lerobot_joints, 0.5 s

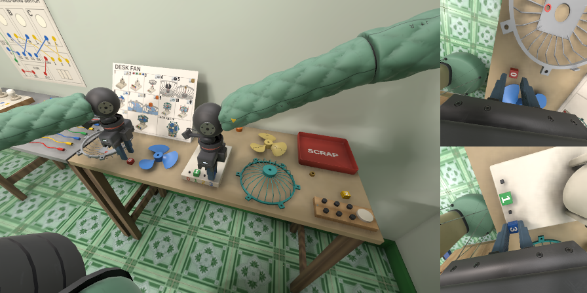R joints 112 4 -111 117 -78 64 11, 497 201 53, 0 -1 -100, 100 9 0, 19. L joints 122 99 -123 132 86 -93 -48, 474 538 51, 0 -1 -100, 99 15 0, 30. Torso joints 521. Camera 138 37 509, 71 27 -65, 36 -93 0
{"right_j1.pos": 111.8, "right_j2.pos": 4.1, "right_j3.pos": -111.1, "right_j4.pos": 116.9, "right_j5.pos": -78.2, "right_j6.pos": 63.9, "right_j7.pos": 11.0, "right_grip.pos": 18, "left_j1.pos": 122.5, "left_j2.pos": 99.4, "left_j3.pos": -122.8, "left_j4.pos": 131.9, "left_j5.pos": 85.6, "left_j6.pos": -92.5, "left_j7.pos": -47.6, "left_grip.pos": 27, "t1.pos": 521.2}

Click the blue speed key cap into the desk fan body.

{"right_j1.pos": 111.4, "right_j2.pos": 4.0, "right_j3.pos": -111.5, "right_j4.pos": 116.8, "right_j5.pos": -78.8, "right_j6.pos": 63.6, "right_j7.pos": 11.2, "right_grip.pos": 0, "left_j1.pos": 122.5, "left_j2.pos": 99.4, "left_j3.pos": -122.8, "left_j4.pos": 131.9, "left_j5.pos": 85.6, "left_j6.pos": -92.5, "left_j7.pos": -47.6, "left_grip.pos": 27, "t1.pos": 521.1}
